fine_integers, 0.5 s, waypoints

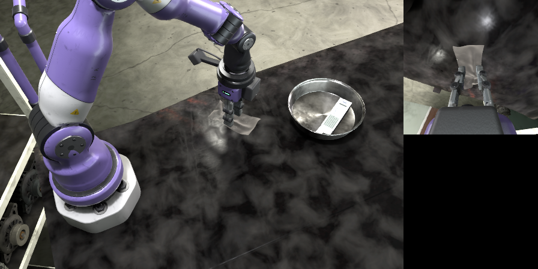R 301 55 939, -2 3 -100, -84 -54 0, 22. Camera 81 -385 1545, 19 56 -81, 92 -39 -6
30138,5453,93923,-27420,14928,493,2198

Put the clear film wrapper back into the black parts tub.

30203,5426,93455,-27409,14928,465,1198
